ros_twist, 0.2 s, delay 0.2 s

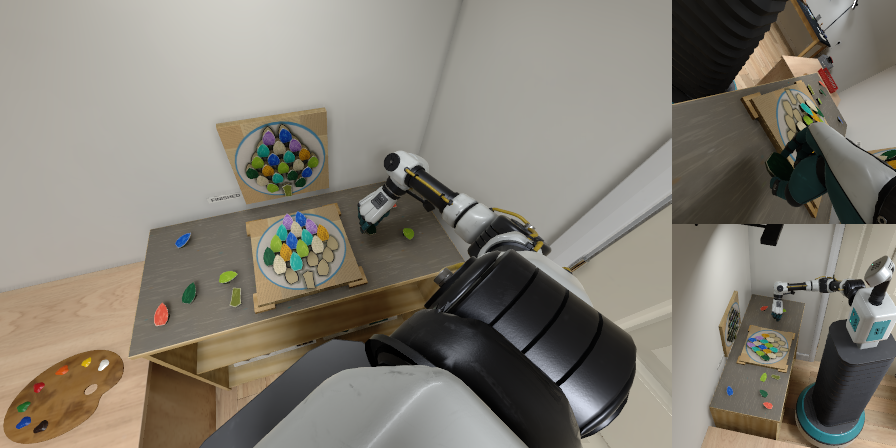R 369 -463 78, 19 -5 -98, 8 100 -3, 17, tips 15 25 124, 15 71 125, 7 43 68, -10 41 60, -22 40 54. Base. Head -40 52. Camera 47 -55 746, 47 -39 -79, -64 -77 0

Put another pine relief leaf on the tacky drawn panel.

twist: {linear: {x: 0.061, y: 0.252, z: -0.001}, angular: {x: -0.01, y: 0.01, z: -0.09}}
gripper: {position: 0.002}
thumb: {thumb_x: 0.000, thumb_y: 0.000, thumb_z: 0.000}
index: {index_x: 0.000, index_y: 0.000, index_z: 0.000}
middle: {middle_x: 0.000, middle_y: 0.000, middle_z: 0.000}
ring: {ring_x: 0.000, ring_y: 0.000, ring_z: 0.000}
little: {little_x: 0.000, little_y: 0.000, little_z: 0.000}
cmd_vel: {linear: {x: 0.000, y: 0.000}, angular: {z: 0.00}}
head: {pan: 0.00, tilt: 0.00}
